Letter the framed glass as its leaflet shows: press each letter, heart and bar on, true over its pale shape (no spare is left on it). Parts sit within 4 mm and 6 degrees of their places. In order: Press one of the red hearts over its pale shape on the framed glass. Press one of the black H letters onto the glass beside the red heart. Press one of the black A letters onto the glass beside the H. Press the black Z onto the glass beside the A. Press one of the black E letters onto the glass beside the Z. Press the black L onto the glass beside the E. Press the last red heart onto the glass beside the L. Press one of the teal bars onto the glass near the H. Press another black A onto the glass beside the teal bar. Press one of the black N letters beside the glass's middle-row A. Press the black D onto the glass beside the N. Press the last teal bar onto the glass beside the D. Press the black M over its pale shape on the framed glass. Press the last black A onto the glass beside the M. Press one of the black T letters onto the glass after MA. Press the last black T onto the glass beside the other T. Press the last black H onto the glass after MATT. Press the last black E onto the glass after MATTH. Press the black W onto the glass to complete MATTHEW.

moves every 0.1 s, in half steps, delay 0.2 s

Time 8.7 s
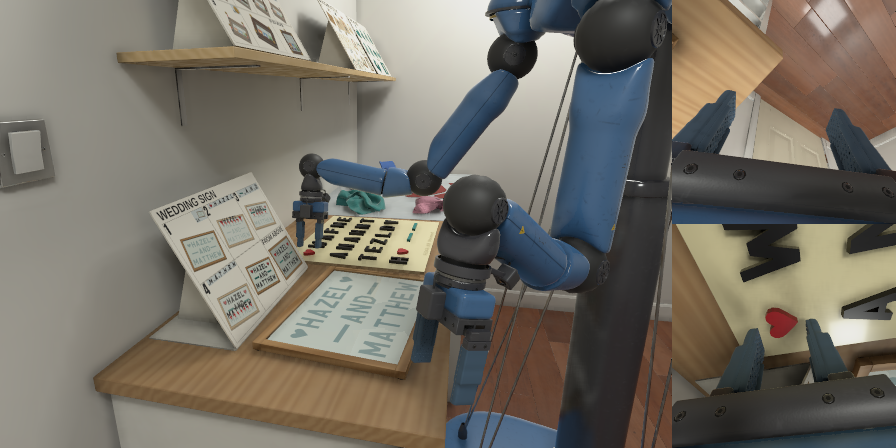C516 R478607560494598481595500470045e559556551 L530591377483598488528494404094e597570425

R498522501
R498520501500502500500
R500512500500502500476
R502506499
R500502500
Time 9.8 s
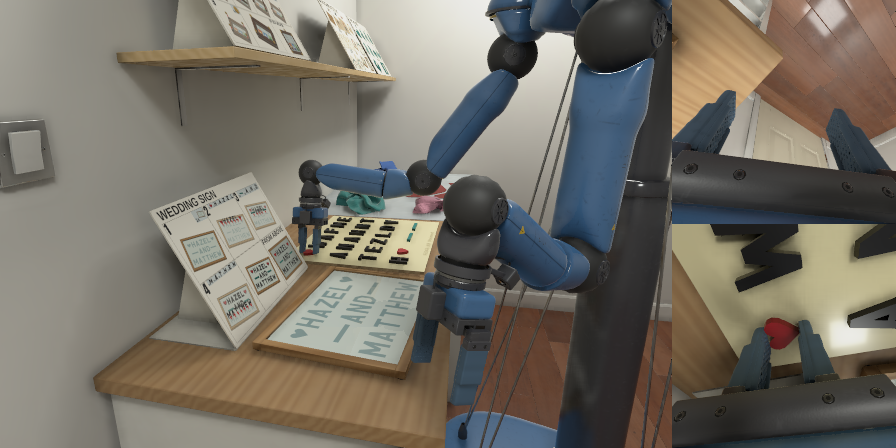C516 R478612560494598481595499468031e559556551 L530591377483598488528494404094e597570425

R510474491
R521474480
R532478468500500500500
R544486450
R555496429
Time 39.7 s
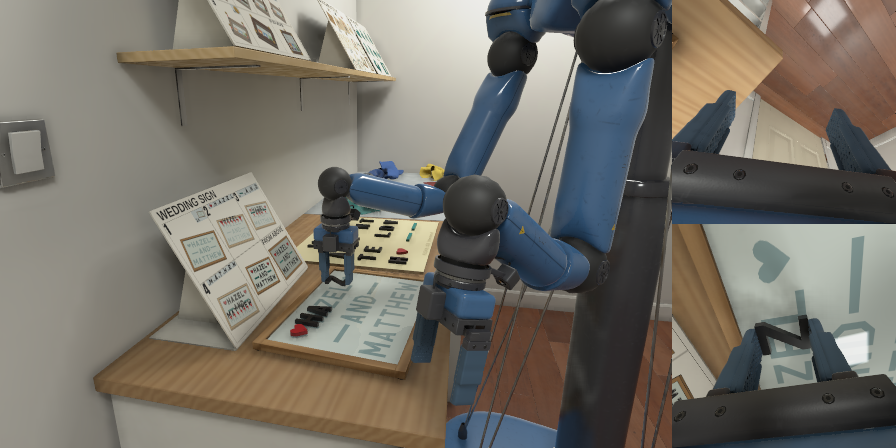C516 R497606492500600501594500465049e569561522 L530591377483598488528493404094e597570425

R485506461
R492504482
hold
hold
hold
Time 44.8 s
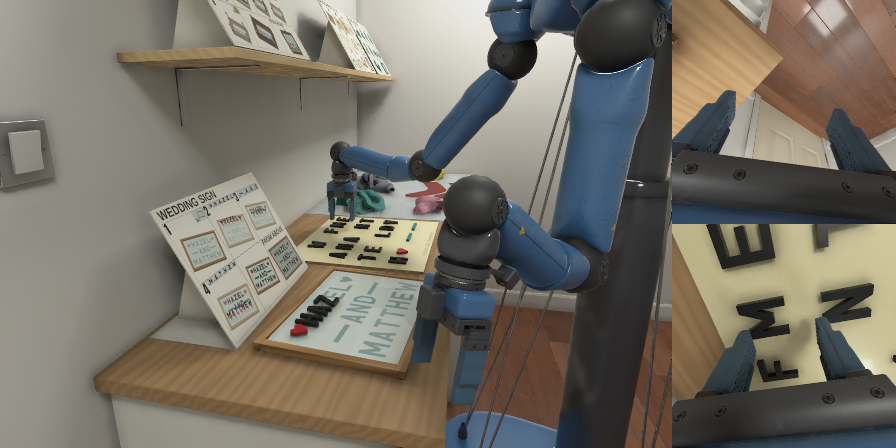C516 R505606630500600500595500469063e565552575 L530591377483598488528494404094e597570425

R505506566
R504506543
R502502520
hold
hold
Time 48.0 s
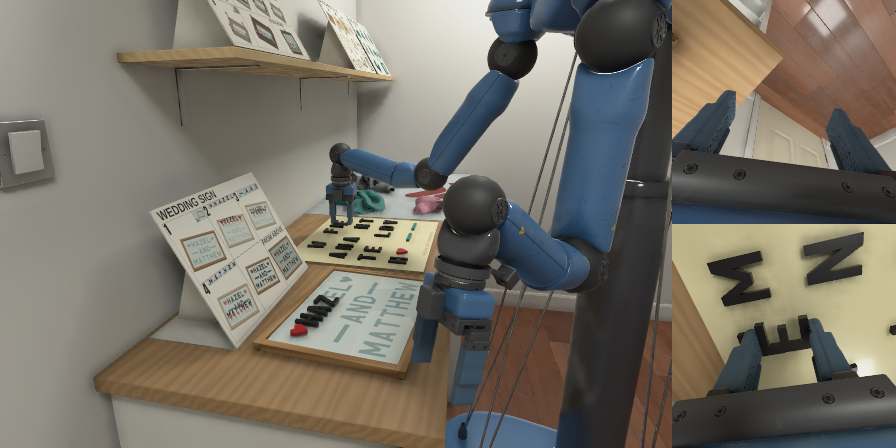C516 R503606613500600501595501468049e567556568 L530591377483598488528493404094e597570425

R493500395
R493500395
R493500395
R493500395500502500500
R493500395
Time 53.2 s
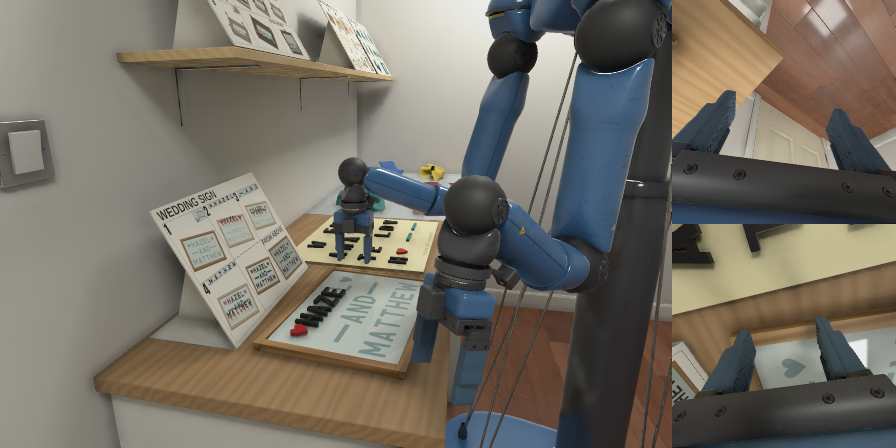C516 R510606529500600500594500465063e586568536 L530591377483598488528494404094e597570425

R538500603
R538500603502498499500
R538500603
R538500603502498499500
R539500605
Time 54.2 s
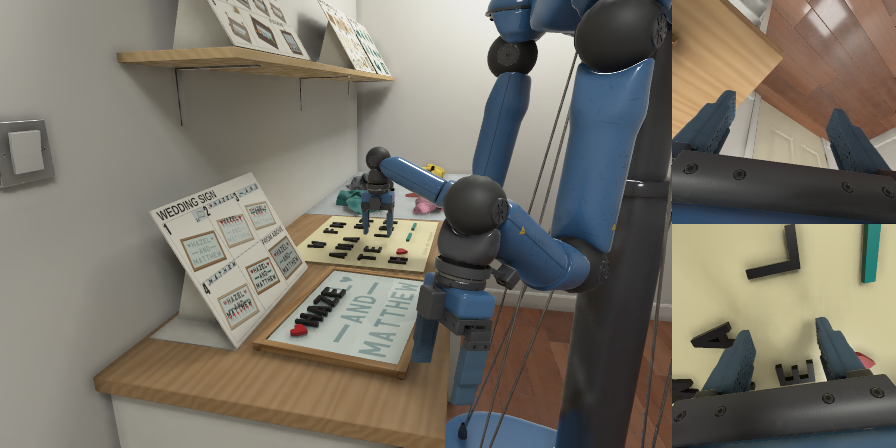C516 R532606586500600500595500469063e597570544 L530591377483598488528494404094e597570425

R515506546502498499500
R508504523
hold
hold
hold
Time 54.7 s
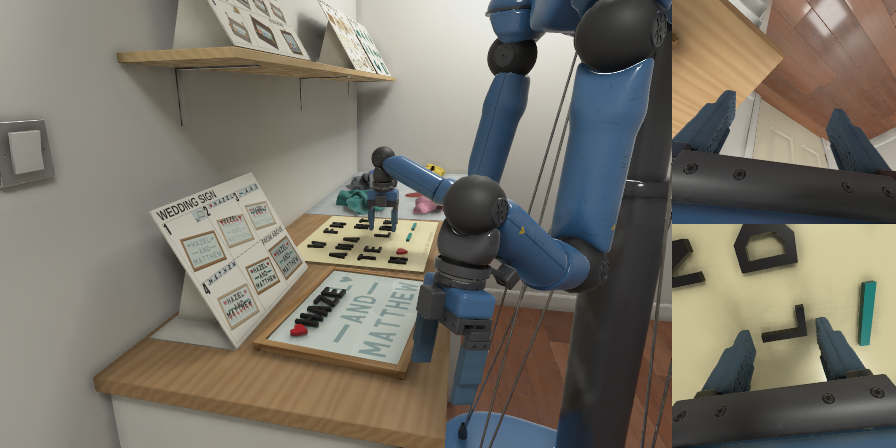C516 R537608599500600500595500469063e595570549 L530591377483598488528494404094e597570425

hold
R498510501
R497522499
R497520499
R498512501500500500476
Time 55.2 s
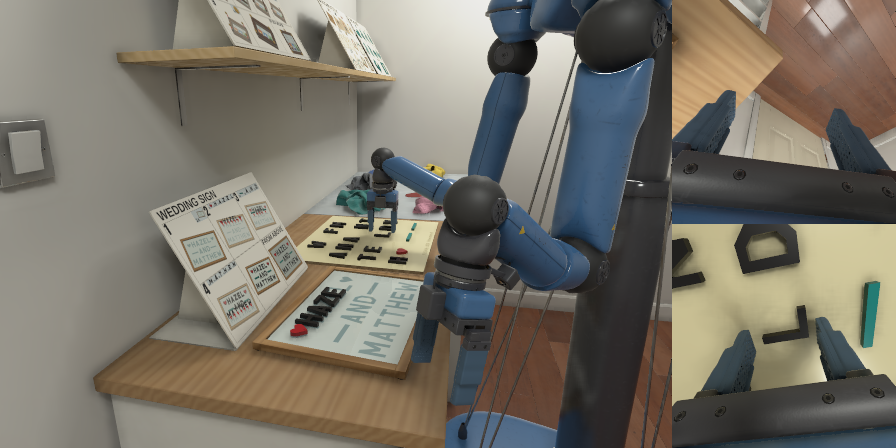C516 R536609599500600500595500470063e595570549 L530591377483598488528494404094e597570425

R500506500
hold
hold
R499500503
hold
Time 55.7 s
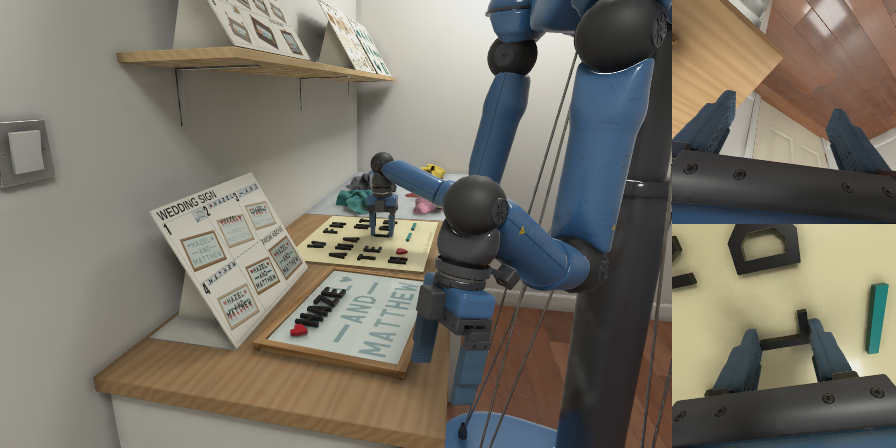C516 R536612599500600500595500470049e595570548 L530591377483598488528494404094e597570425

R500500500
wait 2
R498488494
R496474489
R491472473
R485476454498502501500
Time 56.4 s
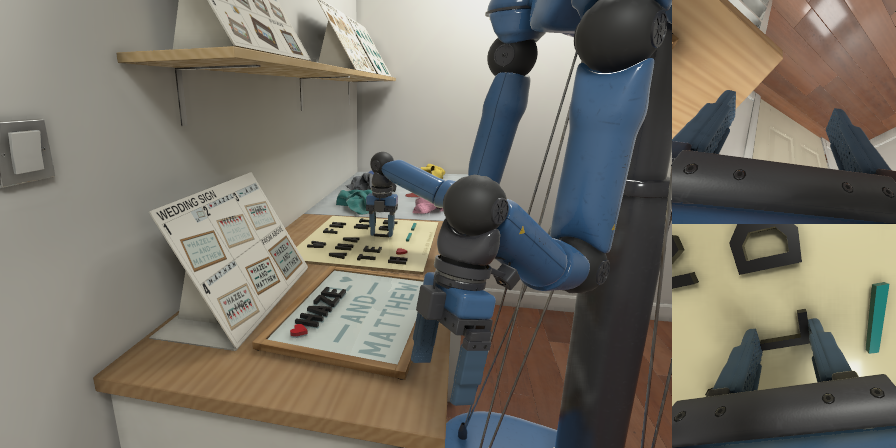C516 R536611599500600500595500470049e595570548 L530591377483598488528494404094e597570425

R475486430
R466496410500502500500
R462500399
R464500396
R464500396498502501500
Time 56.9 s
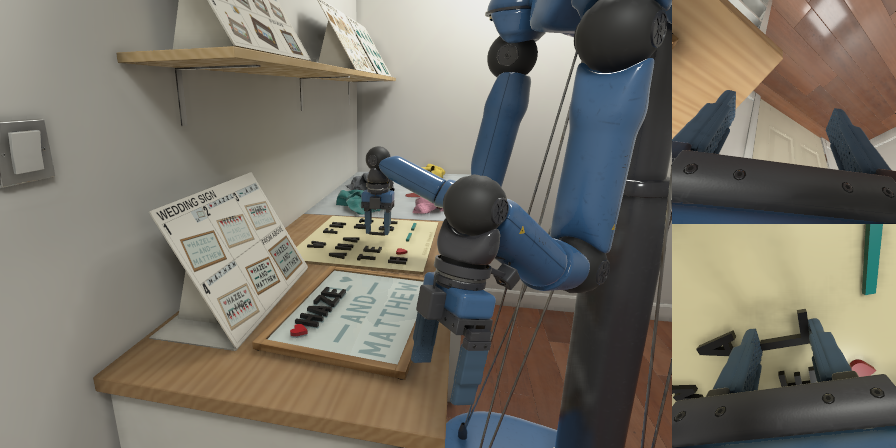C516 R530606583500600501595500468049e596570545 L530591377483598488528493404094e597570425

R461500395
R459500395498502501500
R461500395498502501500
R461500395498502501500
R459498395498502501500
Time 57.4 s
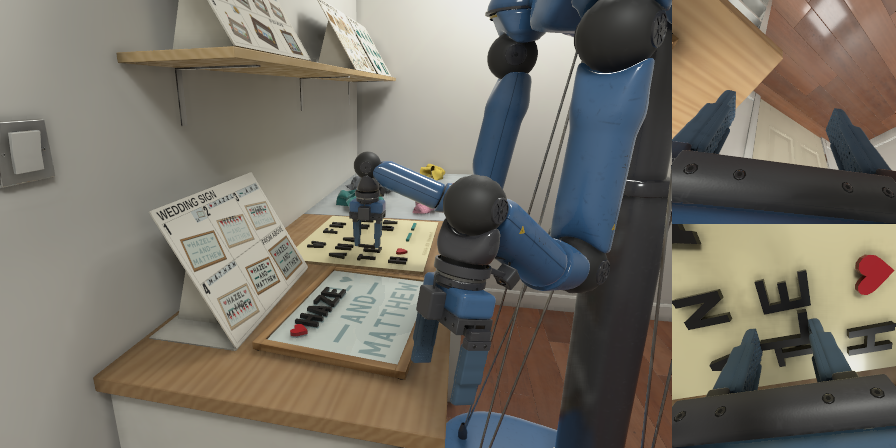C516 R520606554500600501594500467049e595570540 L530591377483598488528493404094e597570425

R461498395498502501500
R461500395498502501500
R459500395498502501500
R459500395
R463502401498502501500
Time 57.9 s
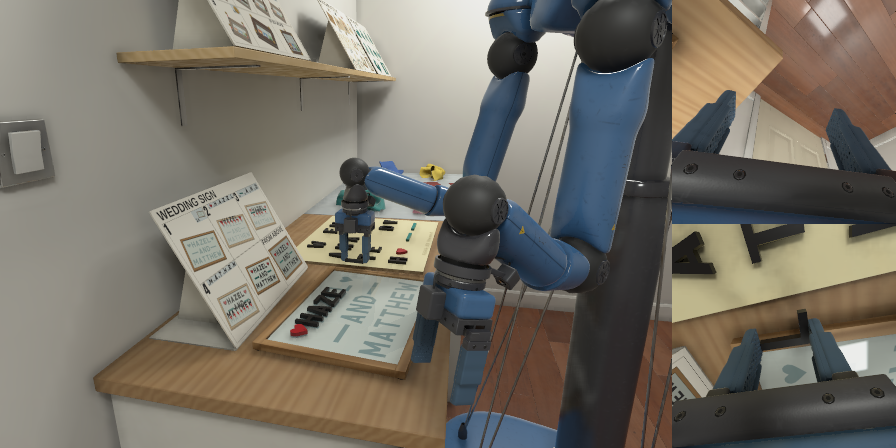C516 R509606525500600501594500465049e586568535 L530591377483598488528493404094e597570425

R467506412
R474508433
R483506455
R491504480
hold
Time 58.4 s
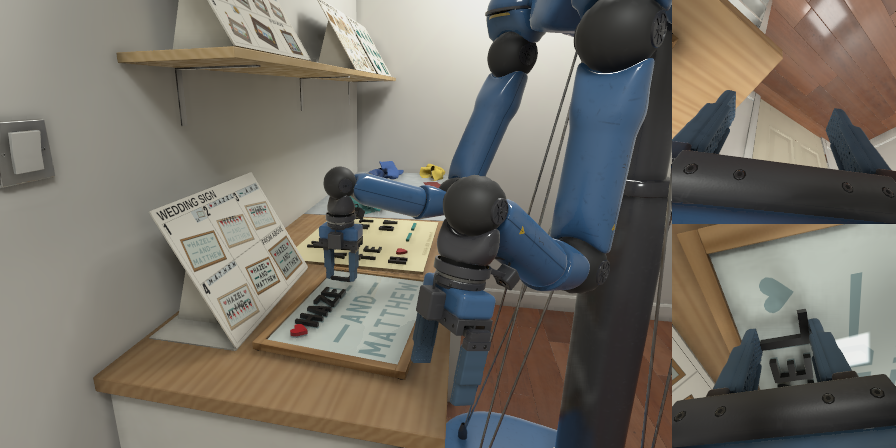C516 R500608500500600500593500464049e574564527 L530591377483598488528494404094e597570425

R500500500500502500500
hold
hold
R501506502500498500500
R501514502
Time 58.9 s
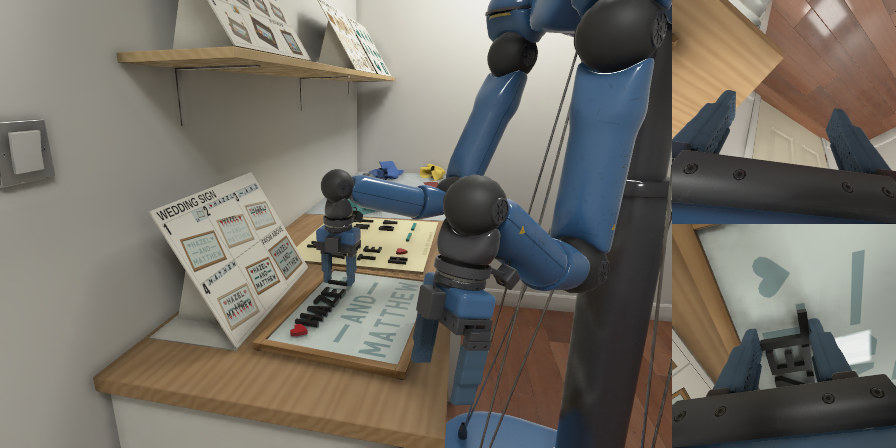C516 R499608498500600500593500463049e573563525 L530591377483598488528494404094e597570425

R501518502
R501516502
R500508500
hold
R500504500
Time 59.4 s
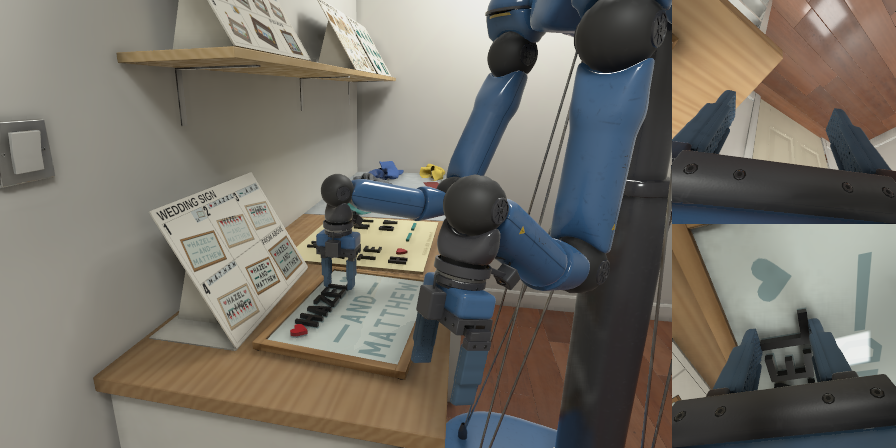C516 R499611498500600500593500464049e573563526 L530591377483598488528494404094e597570425

R500500500500500500514
hold
hold
hold
hold
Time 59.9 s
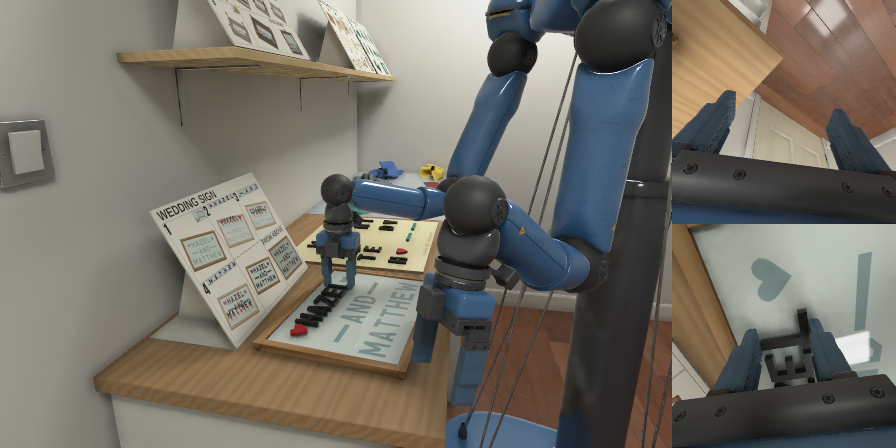C516 R499611498500600500593500464049e573563526 L530591377483598488528494404094e597570425

hold
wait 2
R501486502
R504474507
R514476518
R526484534502498499482
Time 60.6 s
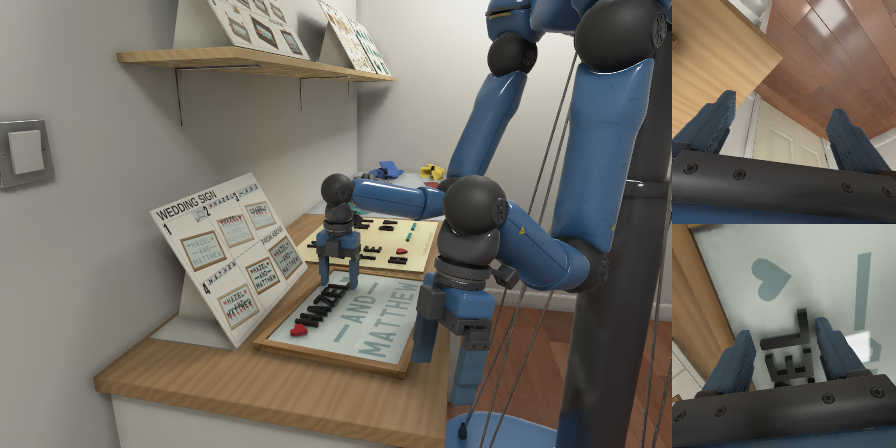C516 R499610498500600500593500464063e573563526 L530591377483598488528494404094e597570425

R540490556504498499500
R552496575504498499500
R557500584504498499500
R558502586504498499500
R558500586506498498500
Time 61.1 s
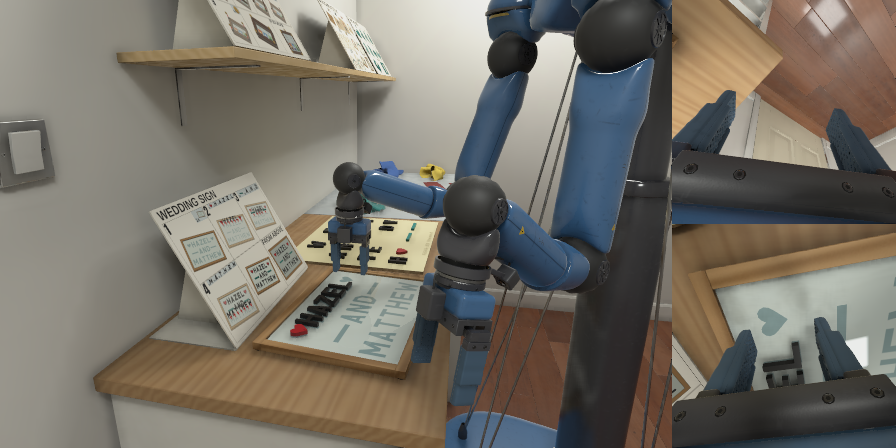C516 R508606510500600502594500465053e582567531 L530591377483598488528494404094e597570425

R558500586506498498500
R560500586506498498500
R562500585506498498500
R565500582
R567502581503498497500
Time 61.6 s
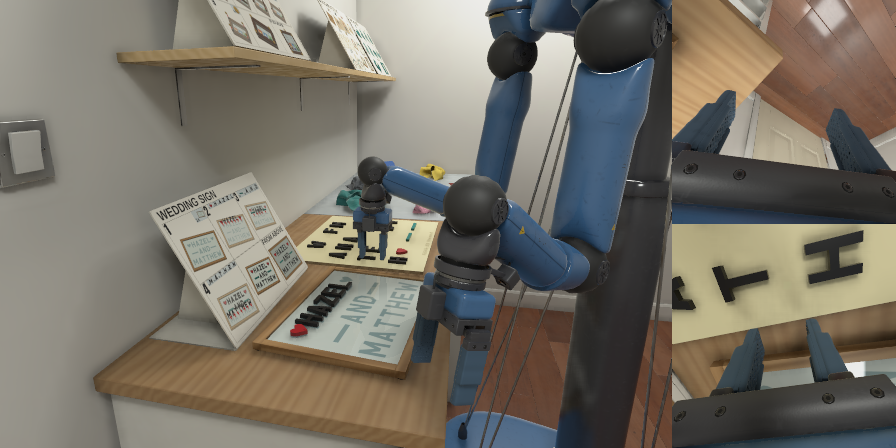C516 R524606534501600505594501467045e599571538 L530591377483598488528494404094e597570425

R566504573505496496500
R562506562506498498500
R549506545
R533506529504498499500
R515504514
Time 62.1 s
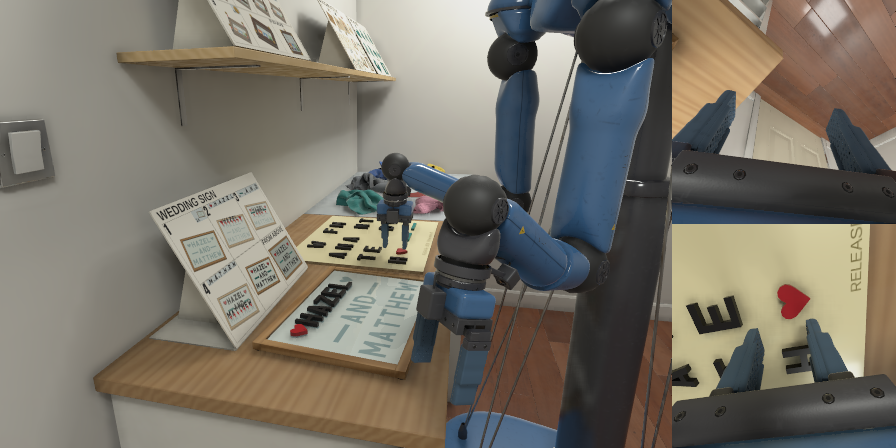C516 R542606555502600508595500469045e616570537 L530591377483598488528494404094e597570425

R504502505
hold
hold
R498512501500502500500
R498522501
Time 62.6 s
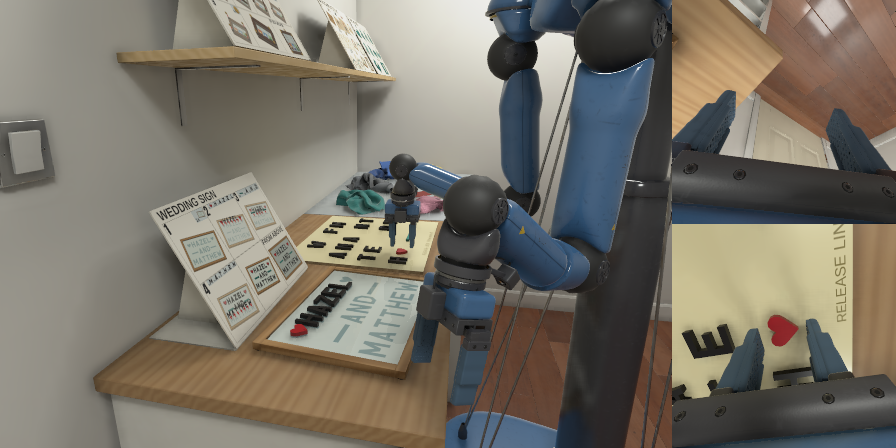C516 R546607559503599510595500470045e620570535 L530591377483598488528494404094e597570425

R500522500
R500514500500500500476
R500508500
hold
hold
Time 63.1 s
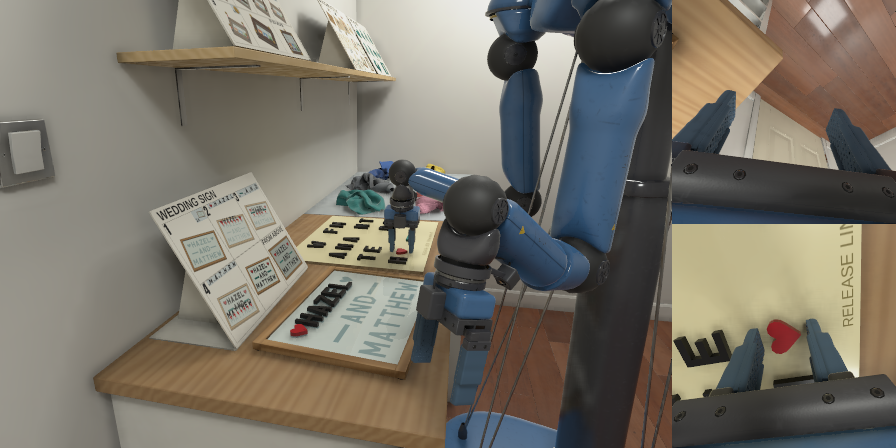C516 R546612559503599510595500469045e620570535 L530591377483598488528494404094e597570425

hold
hold
hold
R495486497
R490474495
R475472489
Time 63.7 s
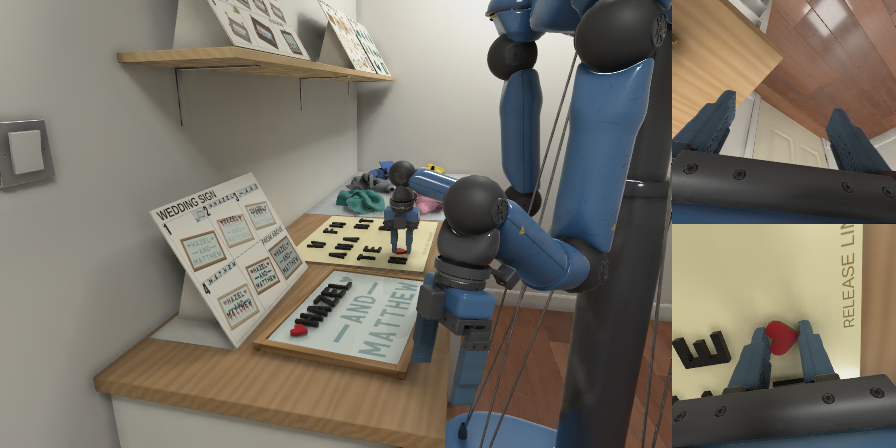C516 R546612559503599510595500469031e620570535 L530591377483598488528494404094e597570425

R460476480
R439486468500502500500
R422496454
R416500443498502501500
R419500434498504501500
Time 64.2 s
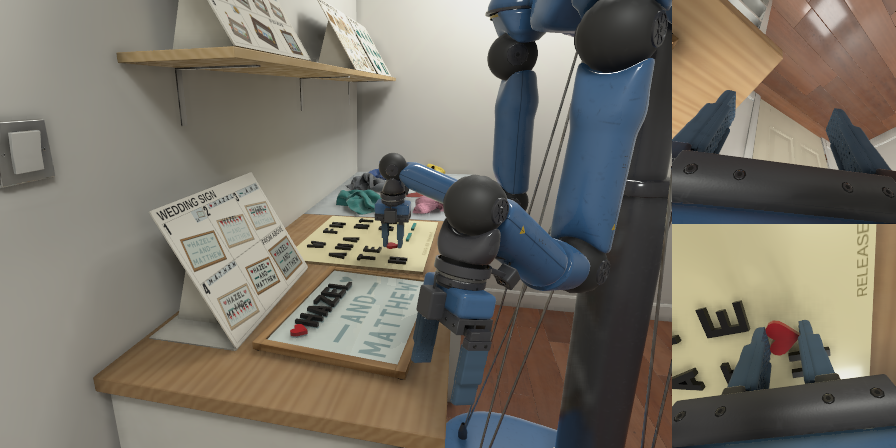C516 R537606554503599510595500468031e611571538 L530591377483598488528494404094e597570425

R425498426
R432498421500502500500
R440500414498504501500
R447500410
R457504413499502503500
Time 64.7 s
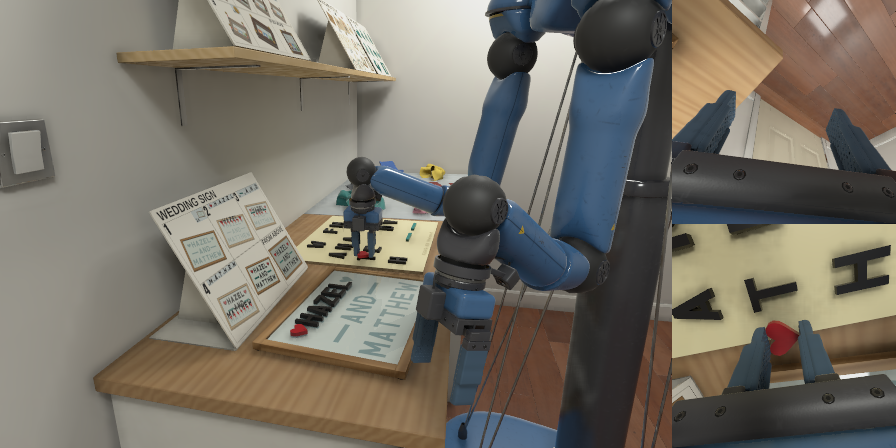C516 R515606535504599510594500466031e589569537 L530591377483598488528493404094e597570425

R467506418
R479508435498502501500
R489508459
R496504480
hold
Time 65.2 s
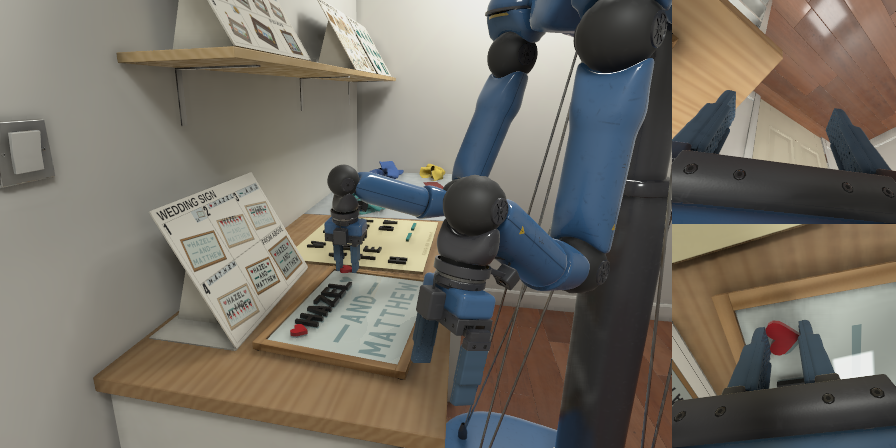C516 R504607513504599510593500464031e577565529 L530591377483598488528494404094e597570425

hold
hold
R501510502
R501520502
R501520502
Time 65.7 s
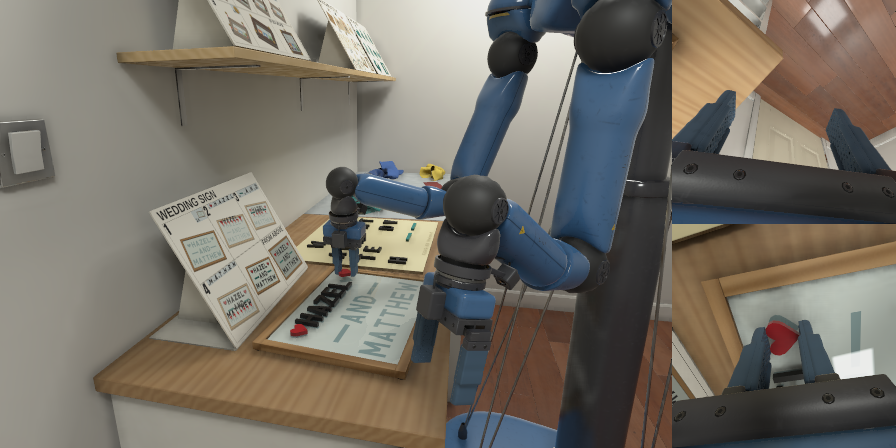C516 R504608510504600509593500463031e576565529 L530591377483598488528494404094e597570425

R501514502
hold
hold
R501506502
R501502502502500499512
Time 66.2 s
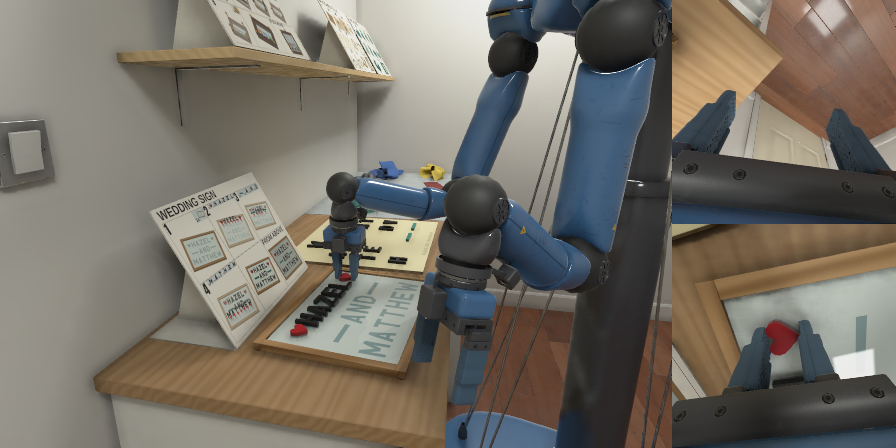C516 R504611511503600509593500464031e577565529 L530591377483598488528494404094e597570425

hold
hold
hold
hold
hold
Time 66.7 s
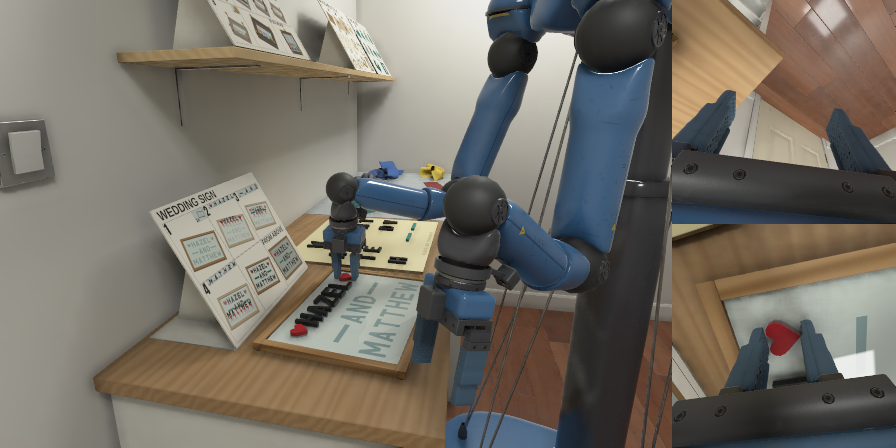C516 R504611511504599510593500463042e577565529 L530591377483598488528494404094e597570425

R502498499
hold
hold
hold
R501488502
R504476505
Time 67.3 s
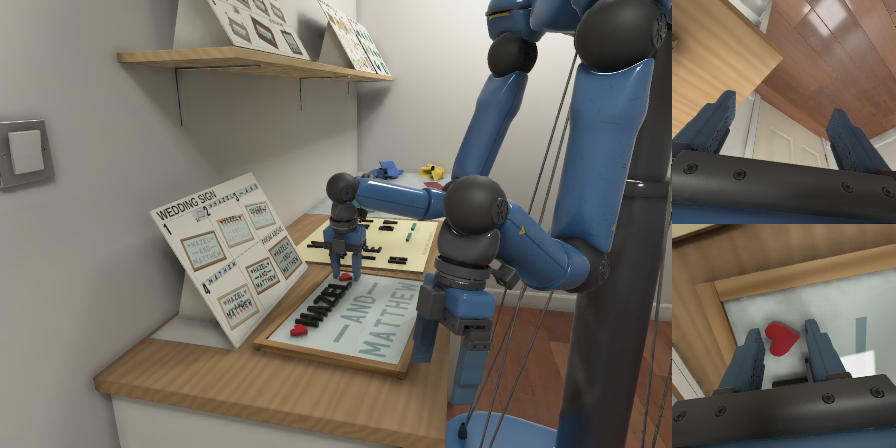C516 R504611511504599510593500463043e577565529 L530591377483598488528494404094e597570425

R513474519498500501500
R522482535498500501480
R535492556498498501500
R548498575498498501500
R554500581498498501500
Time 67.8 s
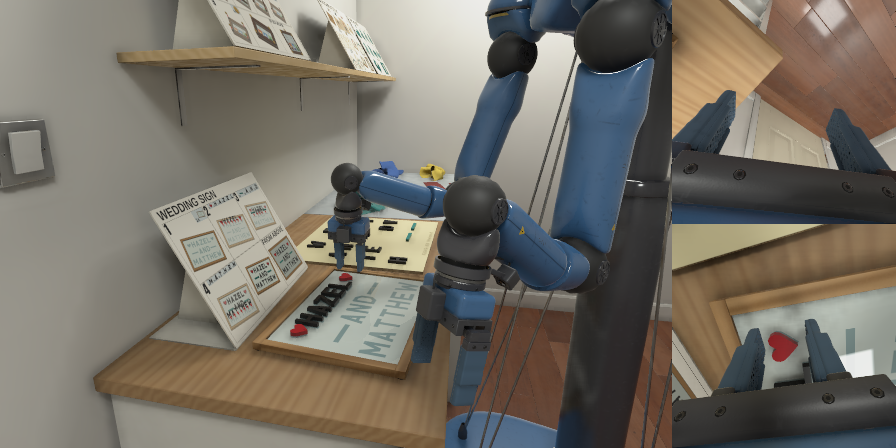C516 R507606516503600509593500464043e580566531 L530591377483598488528494404094e597570425

R555500583498498501500
R555500585498498501500
R555500585498498501500
R555500583498498501500
R555500583
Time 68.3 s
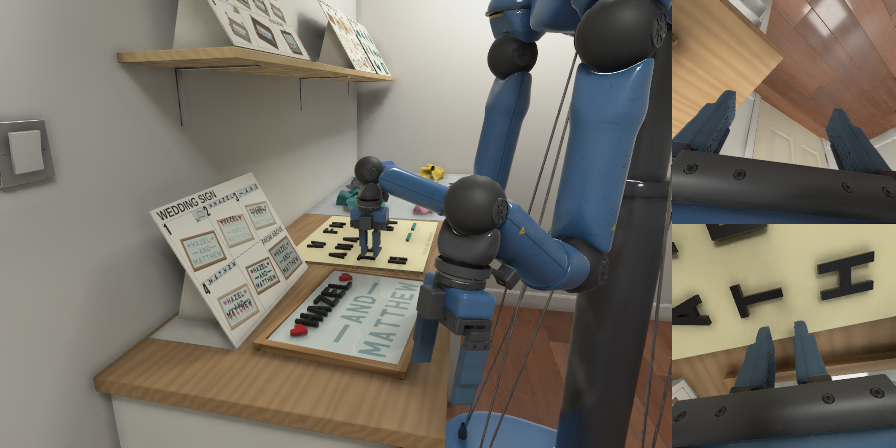C516 R522606540502600506594500466023e596570538 L530591377483598488528494404094e597570425

R555500585497498499500
R555500585
R555500585498498501500
R553500584
R553502584498498501500
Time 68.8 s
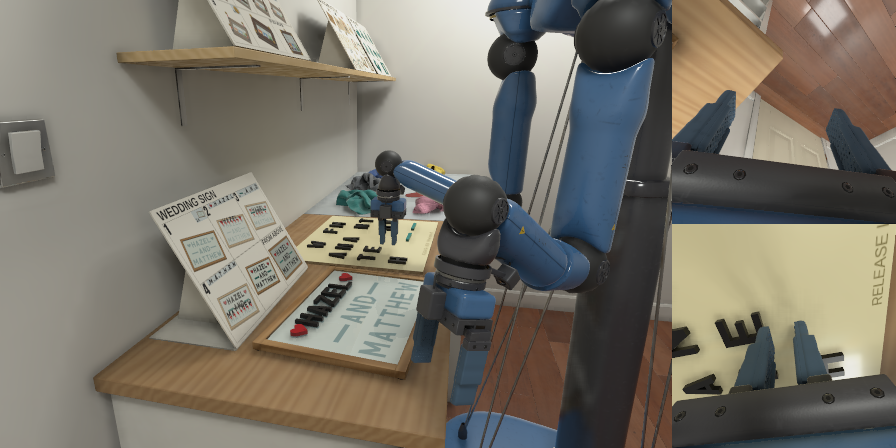C516 R538606563501600503594500467023e609571538 L530591377483598488528494404094e597570425

R553502586
R550504581500498500500
R545506574500498500500
R535506556
R523506537500500500500
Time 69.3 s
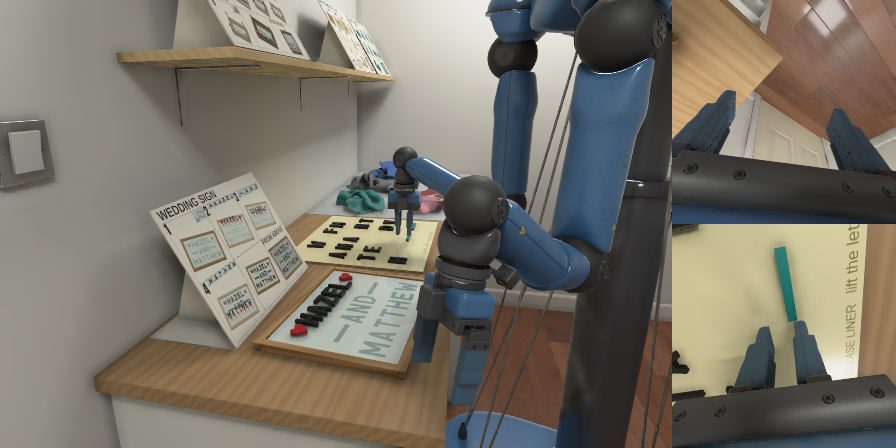C516 R552607585500600500595500469023e611571535 L530591377483598488528494404094e597570425

R510504518
R502502506
hold
hold
R500510500502498499500
R499520503
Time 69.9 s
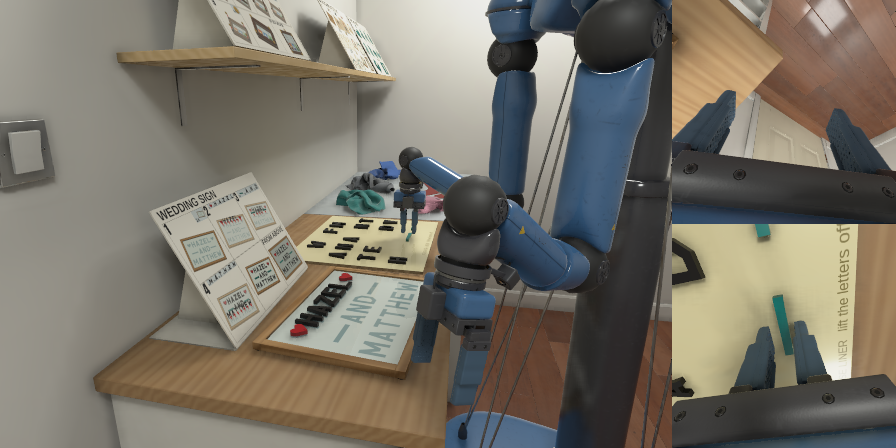C516 R557608592500600500595500469023e609571536 L530591377483598488528494404094e597570425

R499520503
R500512500500500500477
R500506500
R500504500
hold
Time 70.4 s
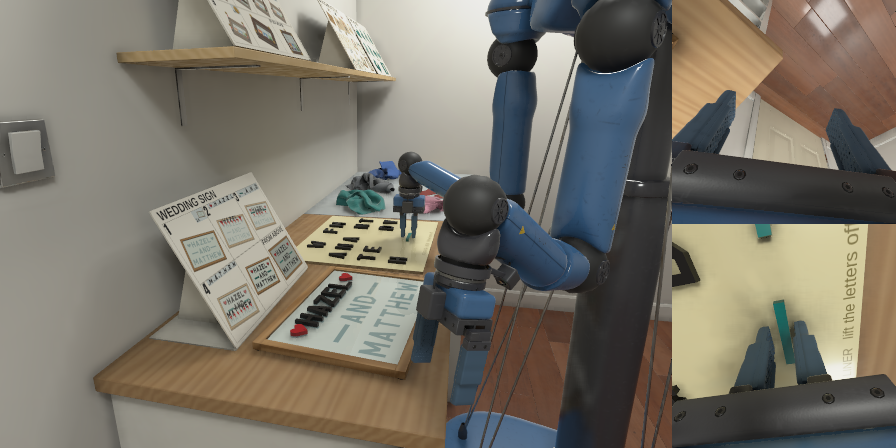C516 R557612592500600500595500470023e610571535 L530591377483598488528494404094e597570425

hold
hold
hold
hold
hold
R498486494
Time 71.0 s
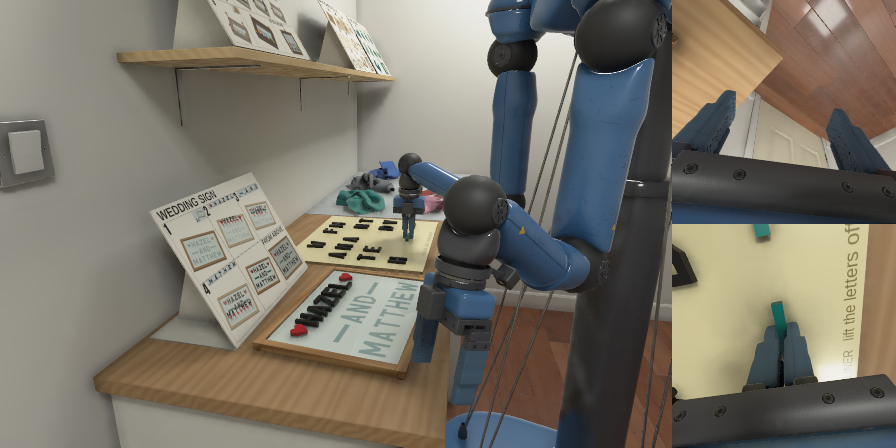C516 R556612592500600500595500470009e610571535 L530591377483598488528494404094e597570425

R494472489
R484470478
R475476464
R464486442
R454496425
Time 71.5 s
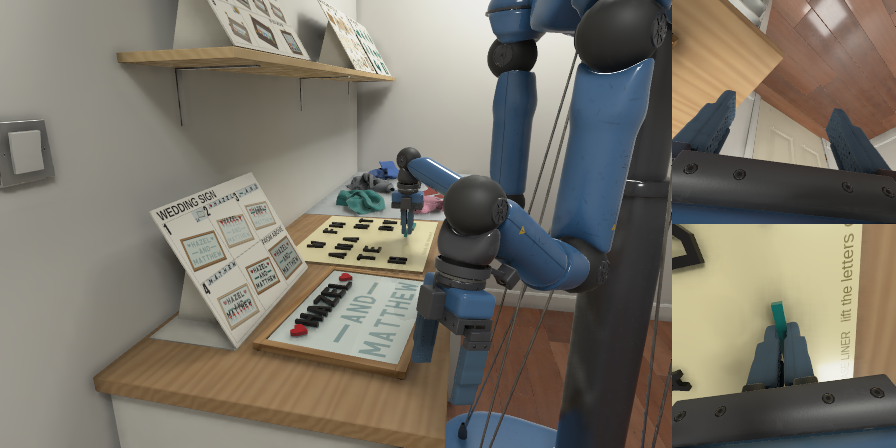C516 R554607588500600501595500470009e610571536 L530591377483598488528494404094e597570425

R450500413498502501500
R451500409498502501500
R453500408
R455500407498502501500
R458500404
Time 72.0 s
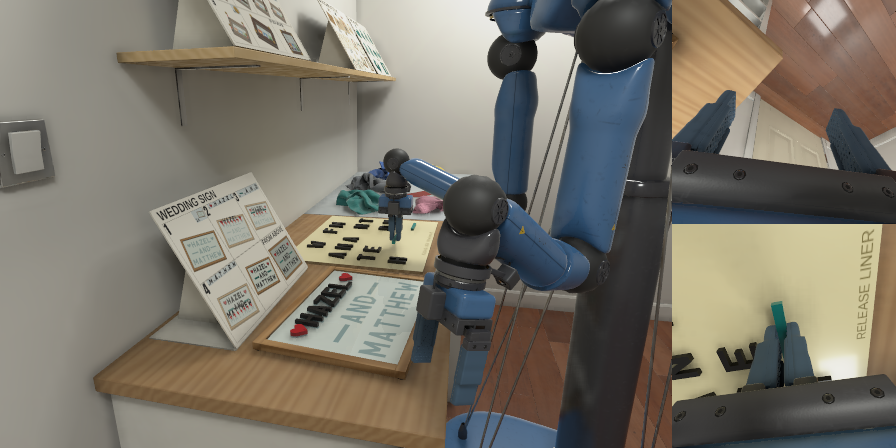C516 R541606566501600501595500469009e612571536 L530591377483598488528494404094e597570425

R460500404
R462500403
R462500403498502501500
R464500402
R466500402498502501500
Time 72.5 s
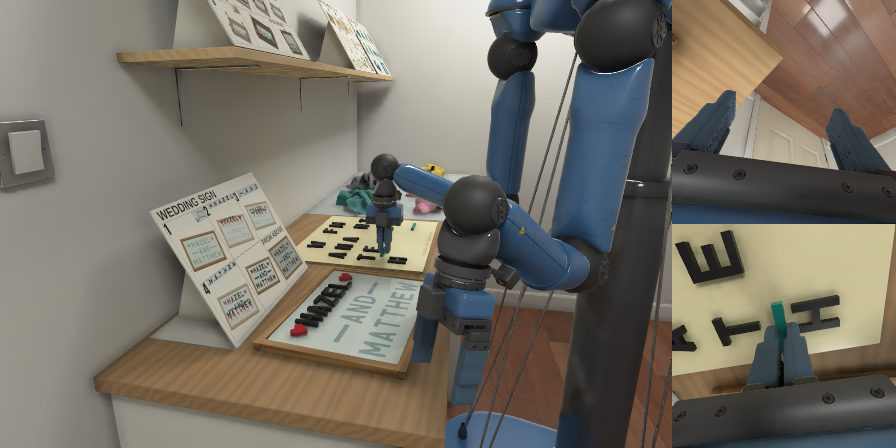C516 R530606540500600501595500468009e607571538 L530591377483598488528493404094e597570425

R466500402
R466500402
R467500399498502501500
R469500399
R469500401
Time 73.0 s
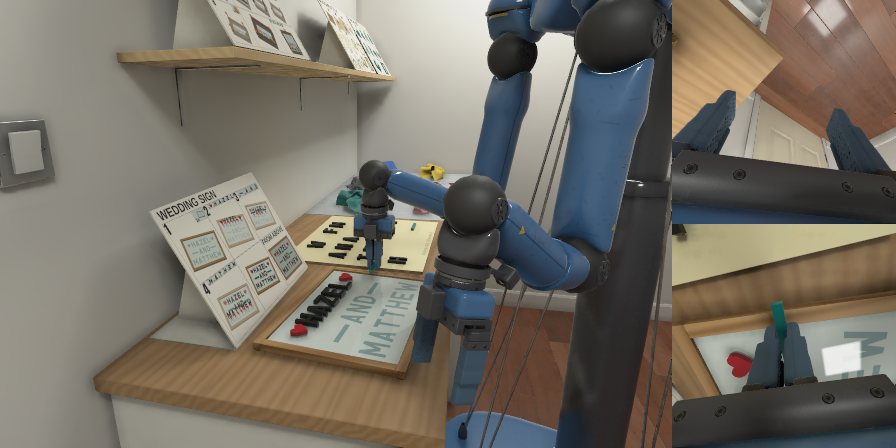C516 R521606513500600501594500467009e595570535 L530591377483598488528493404094e597570425

R467498401
R467498401498502501500
R469500401
R469500401
R467498401498502501500
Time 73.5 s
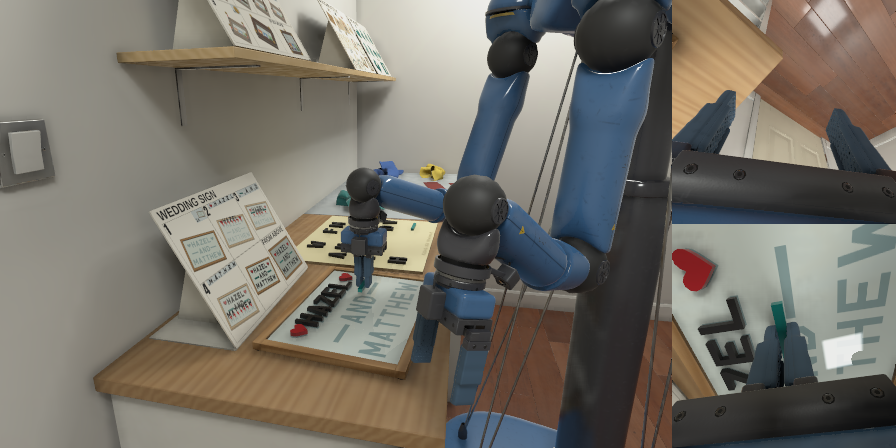C516 R512606485500600501594500466009e581566524 L530591377483598488528493404094e597570425

R466498402
R466500402
R466502408500502500500
R469506420
R476508439
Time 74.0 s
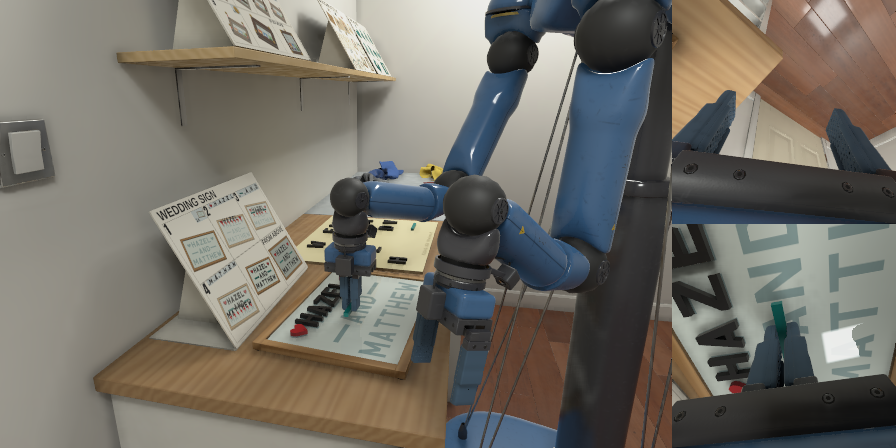C516 R503606457501600501594500465009e567556508 L530591377483598488528493404094e597570425

R483506461
R492504482
hold
hold
hold
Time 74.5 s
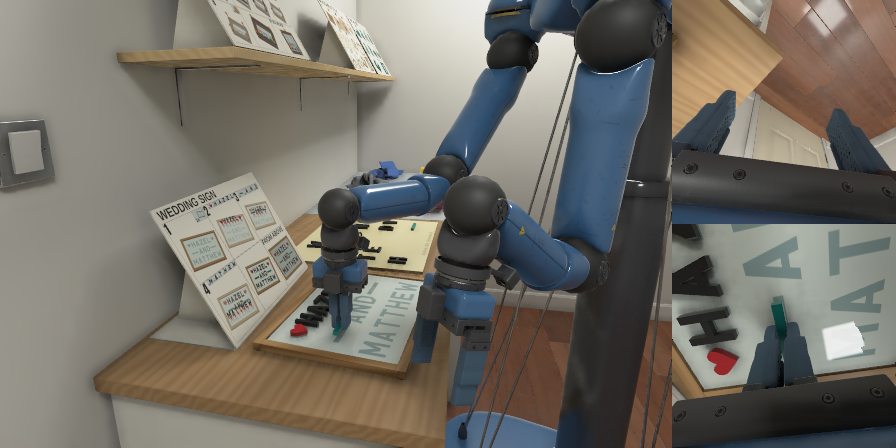C516 R499608445501600501593500464009e559545497 L530591377483598488528494404094e597570425

R500508500
R500518500
R500518500
R501514502
hold
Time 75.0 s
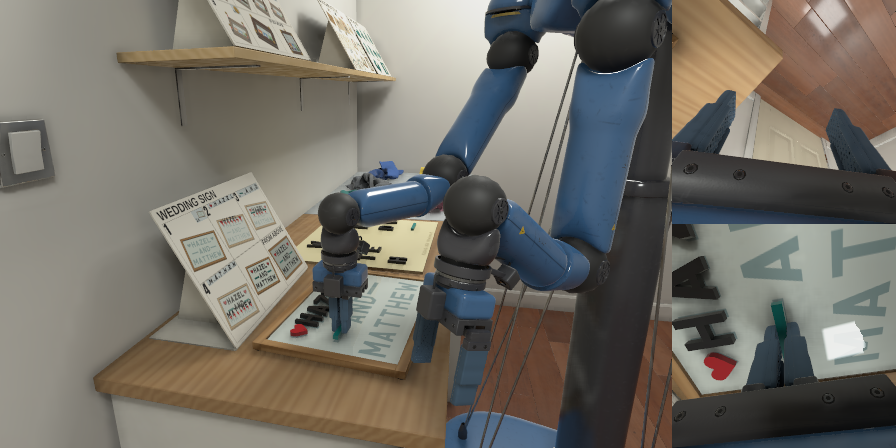C516 R499611445501600501593500464009e559545497 L530591377483598488528494404094e597570425

hold
R500504500500502500500
R500500500500502500512
R500500500500500500500
hold
